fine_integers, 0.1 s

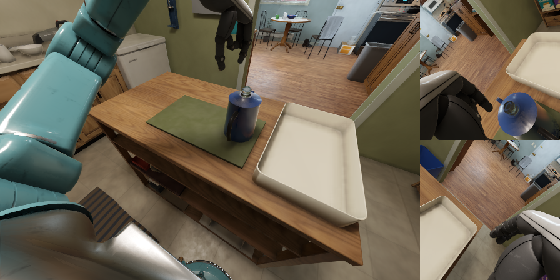R 493 -200 1213, 0 0 -100, 100 0 0, 96, tips 15 -12 123, 21 106 124, 4 106 125. L 539 181 1132, 2 -1 -100, -94 34 -2, 32, tips 15 -14 124, 15 -79 125, 6 -43 74. Camera 188 40 1246, 60 34 -72, 50 -87 0
49277,-19970,121262,-22209,-22212,-1,9600,1503,-1200,12308,2122,10561,12426,404,10631,12533,53915,18053,113179,-17992,25623,-270,3174,1476,-1448,12402,1480,-7929,12478,570,-4315,7433

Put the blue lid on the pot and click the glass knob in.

done
